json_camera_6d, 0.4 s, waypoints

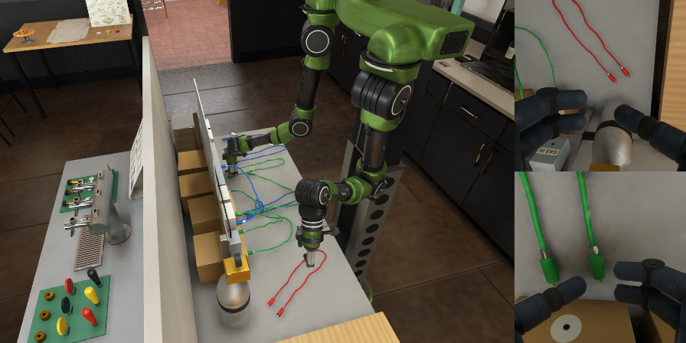R -142 7 1793, -5 77 64, 34 62 -71, 23, tips 0 -21 130, 12 20 130, -12 19 130. L 149 251 1042, -4 61 79, 8 79 -60, 23, tips 0 21 130, 12 -19 130, -12 -19 131. Base. Camera 1229, -2 -75 -66
{"right": {"position": [-0.142, 0.007, 1.793], "rotation": [0.938, -0.183, 0.294, 0.343, 0.617, -0.708], "gripper": 0.023, "thumb": [0.000, -0.021, 0.130], "index": [0.012, 0.020, 0.130], "middle": [-0.012, 0.019, 0.130]}, "left": {"position": [0.149, 0.251, 1.042], "rotation": [0.996, -0.039, 0.075, 0.076, 0.794, -0.603], "gripper": 0.023, "thumb": [0.000, 0.021, 0.130], "index": [0.012, -0.019, 0.130], "middle": [-0.012, -0.019, 0.131]}, "base": [0.000, 0.000, 0.000]}

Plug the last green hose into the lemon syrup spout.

{"right": {"position": [-0.142, 0.006, 1.793], "rotation": [0.934, -0.191, 0.301, 0.353, 0.611, -0.709], "gripper": 0.023, "thumb": [0.000, -0.021, 0.130], "index": [0.012, 0.020, 0.130], "middle": [-0.012, 0.019, 0.130]}, "left": {"position": [0.176, 0.295, 0.985], "rotation": [0.998, -0.030, 0.059, 0.060, 0.783, -0.619], "gripper": 0.024, "thumb": [0.000, 0.021, 0.130], "index": [0.012, -0.020, 0.130], "middle": [-0.012, -0.019, 0.131]}, "base": [0.000, 0.000, 0.000]}
